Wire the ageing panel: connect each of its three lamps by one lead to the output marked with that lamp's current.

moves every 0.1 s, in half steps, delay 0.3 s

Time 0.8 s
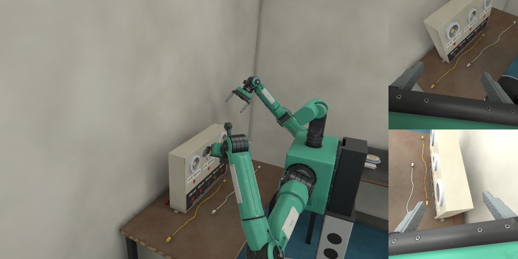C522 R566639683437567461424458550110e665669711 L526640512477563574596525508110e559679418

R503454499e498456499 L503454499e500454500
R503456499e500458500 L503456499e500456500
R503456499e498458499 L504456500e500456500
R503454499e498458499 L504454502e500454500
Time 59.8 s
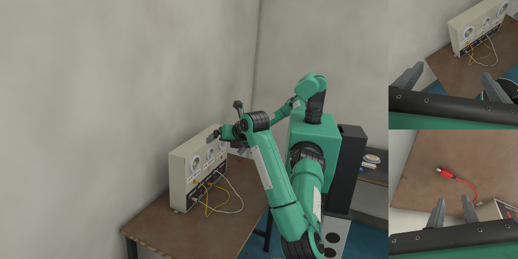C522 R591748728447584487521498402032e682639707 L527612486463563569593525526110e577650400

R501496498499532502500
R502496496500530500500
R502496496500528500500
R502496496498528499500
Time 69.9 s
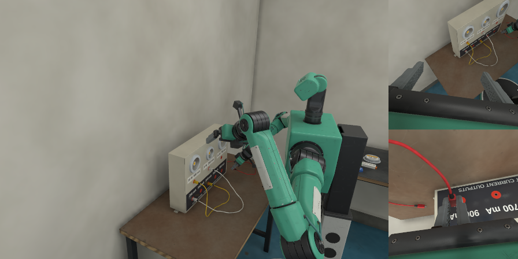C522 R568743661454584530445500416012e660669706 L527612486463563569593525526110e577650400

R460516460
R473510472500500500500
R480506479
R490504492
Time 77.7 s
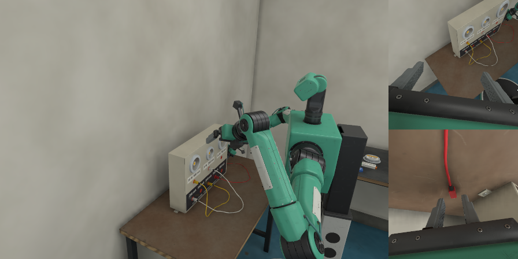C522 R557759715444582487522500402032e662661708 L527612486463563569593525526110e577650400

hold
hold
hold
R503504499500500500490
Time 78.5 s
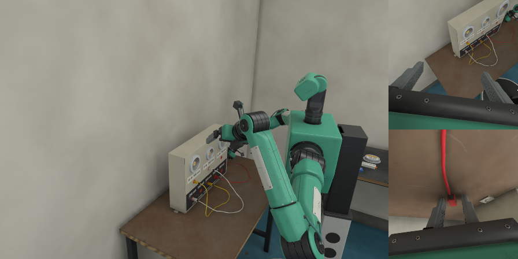C522 R556764714444581486521499402022e661664708 L527612486463563569593525526110e577650400

R502498501
R507484494500502500500
R514466486500506500500
R531452467500514500500
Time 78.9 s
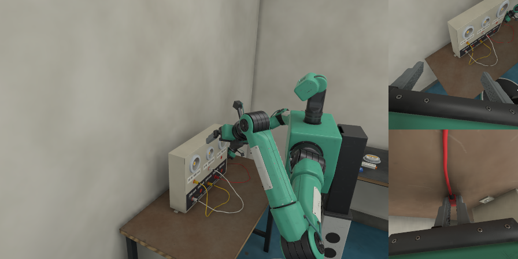C522 R556764714444582487521499402012e661664708 L527612486464563569593525526110e577650400

R546448450500520500500
R553452439498522499500
R549460438498522499500
R548466435500522500500
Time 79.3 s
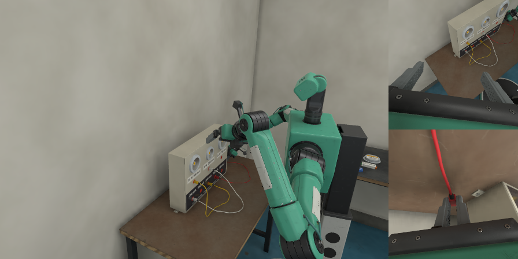C522 R560757710443582492514500401012e665658709 L527612486464563569593525526110e577650400

R548464429500526500500
R549462421499528502500
R547460416499530502500
R542460413500532500500
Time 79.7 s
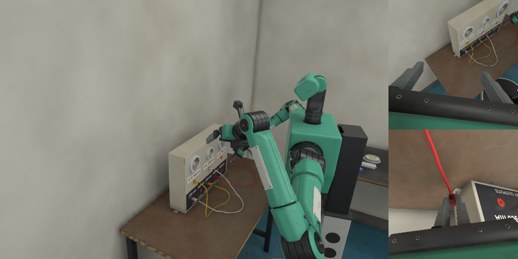C522 R571748696443582502497500400012e675649708 L527612486464563569593525526110e577650400

R534458412500536500500
R523456412499536502500
R505456413497536501500
R481456423498534499500e442588500
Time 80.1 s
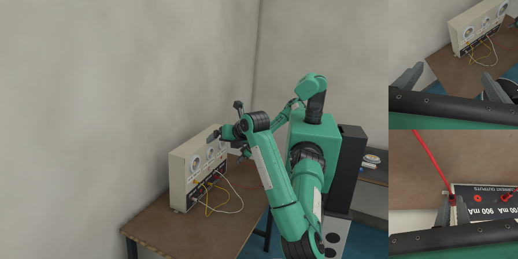C522 R581739678445582515474501403012e680644707 L527612486463563569593525526110e577650400

R451454441500526500500e422600494
R428460464500516500500e415584491
R418470490
R427482509
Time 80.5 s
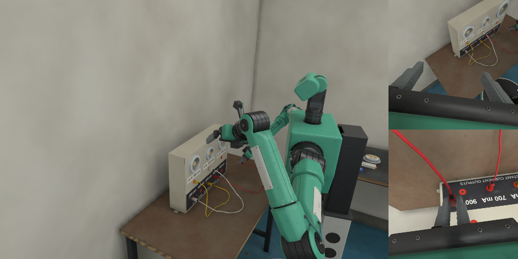C522 R579729660450582528451500413012e672655708 L527612486463563569593525526110e577650400

R448488518502500501500
R468494515
R485496509
hold
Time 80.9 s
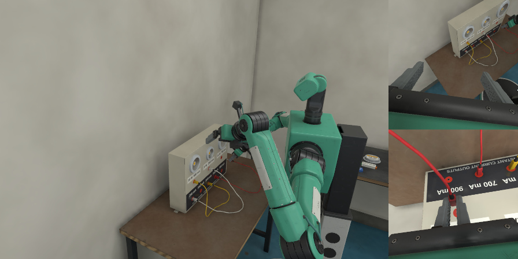C522 R563724659451582531447500415012e657669706 L527612486464563569593525526110e577650400

hold
R503500499
R502500501
R496500505
R492498510498500499500
R487498510
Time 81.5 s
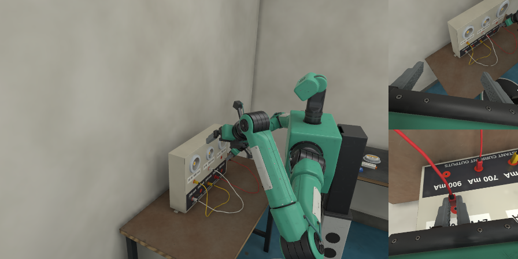C522 R560724661451582531447500415012e654670706 L527612486463563569593525526110e577651400

R487498512
R485498511
R482498512
R480498513
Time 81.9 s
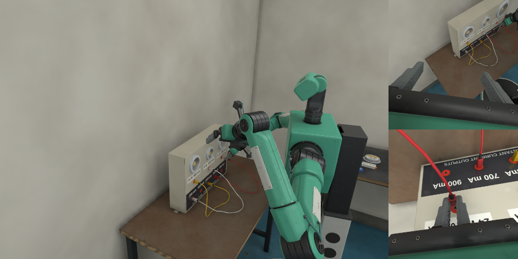C522 R558724662452582530447500415012e654670706 L527612486464563569593525526110e577650400

R479500515
R475500518
R475500518
R478500517
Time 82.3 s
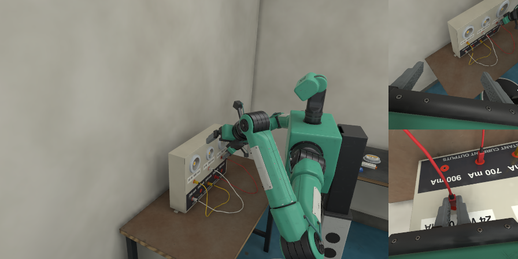C522 R554724664452582530447500415012e652670706 L527612486463563569593525526110e577650400

R483500515
R493500508
R498500504
R499500502
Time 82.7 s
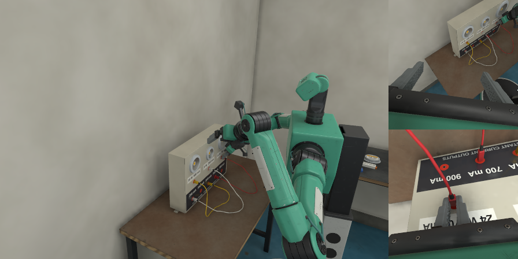C522 R553724665453583530447500415012e651671706 L528611485463563569593526526110e577650400

hold
hold
R502500501
R505500498
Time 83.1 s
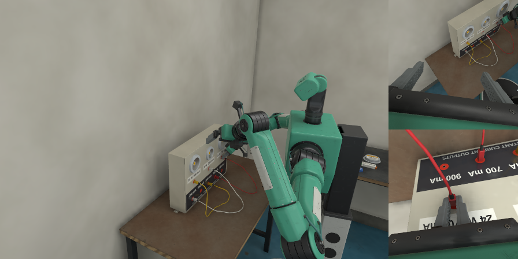C522 R553724665452582530447500415012e652670706 L527612486464563569593525526110e577650400

hold
hold
hold
R506500496500500500520
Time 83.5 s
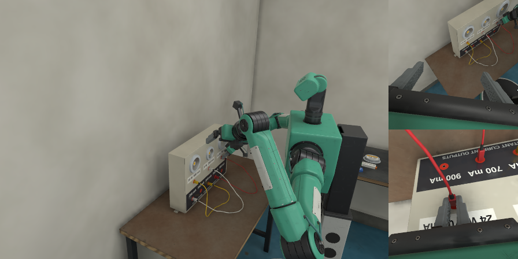C522 R553724665452582530447500415012e652670706 L527612486463563569593525526110e577650400

hold
R505498498
hold
R505492498
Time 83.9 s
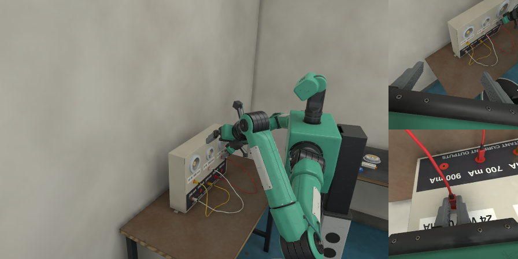C522 R553724665451582531447500415020e652670706 L527612486464563569593525526110e577651400

R513482490
R522472472e495492502
R528464453501500503500e486502498
R521464433504500506500e465526490
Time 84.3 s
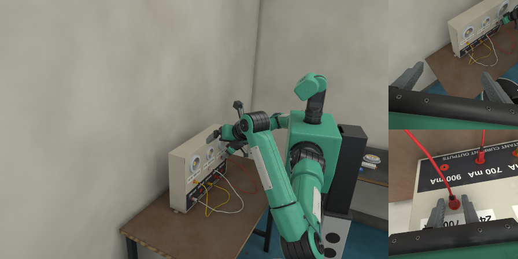C522 R554723664451582531447500415032e652670706 L527612486464563569593525526110e577651400

R510472418505500509500e441546480
R498482410507500509500
R490492407507500509500
R485498410506500511500
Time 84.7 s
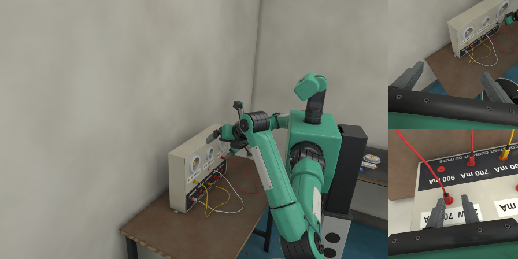C522 R558717655449580532447500415032e649672705 L527612486463563569593525526110e577651400

R484502416506500511500
R486504429505500509500e430546450
R488504450504500506500
R492502471
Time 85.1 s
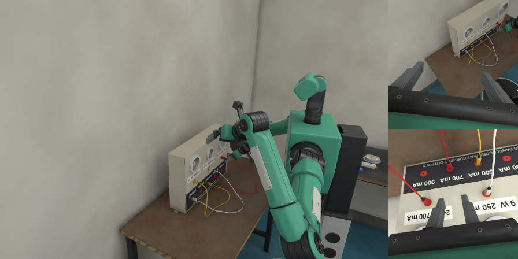C522 R556714636444575535447500415032e632686697 L527612486464563569593525526110e577650400

hold
hold
hold
hold
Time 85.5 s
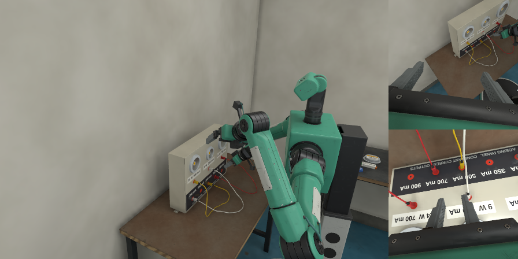C522 R553715624440571538447501415032e620694688 L527612485464563569593525526110e577651400

hold
hold
hold
hold
